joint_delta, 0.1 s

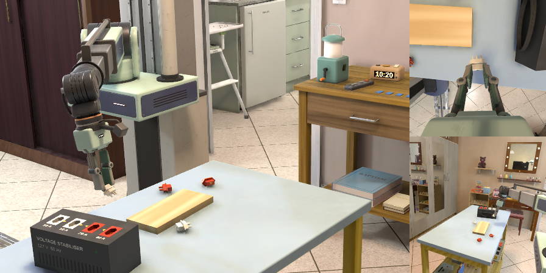R joints -43 90 118 110 9 -83 -57, 550 516 110, -1 21 -98, 99 16 2, 22. Torso joints 638. Base. Camera 1514 1700 686, -71 -63 -30, -66 75 -4

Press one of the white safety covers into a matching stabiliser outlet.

R471522547547347382526478 B500500500
